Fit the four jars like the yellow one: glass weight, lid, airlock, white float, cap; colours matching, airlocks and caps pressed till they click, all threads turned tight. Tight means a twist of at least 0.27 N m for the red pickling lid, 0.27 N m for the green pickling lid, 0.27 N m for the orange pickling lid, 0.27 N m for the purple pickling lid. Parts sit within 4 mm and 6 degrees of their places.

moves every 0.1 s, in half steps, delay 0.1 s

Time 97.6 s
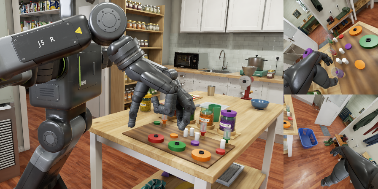C513 R509540366500600500600500501090t515494624i524600625m506600625r490541566l479539560e414517343 L560591552500600500417500557050t515486624i523420625m506421625r490460566l479461559e479520609

L502536499
L500534500
L500524500
L500516500e508498498
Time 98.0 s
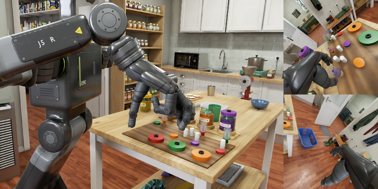C513 R509540366500600500600500501090t515494624i524600625m506600625r490541566l479539560e414517343 L560598552500600500418500557050t515486624i523420625m506421625r490460566l479461559e481521608

L500508500e506494498
hold
hold
hold
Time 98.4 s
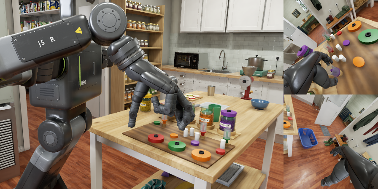C513 R509540366500600500600500501090t515494624i524600625m506600625r490541566l479539560e414517343 L560600552500600500417500556050t515486624i523420625m506421625r490460566l479461559e482521607

hold
hold
hold
L499500502
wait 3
L499498498t500495500i500505500m500505500
L501496496
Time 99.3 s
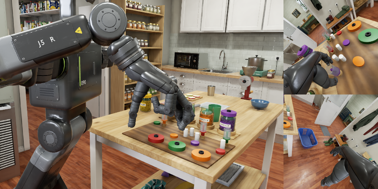C513 R509540366500600500600500501090t515494624i524600625m506600625r490541566l479539560e414517343 L559600552500600500417500556048t515485624i523421626m506422625r490460566l479461559e481521608

Lt500495500i500505500
Lt500496500i500505500m500505500
Lt500496500i500505500
Lt500496500i500505500m500504500
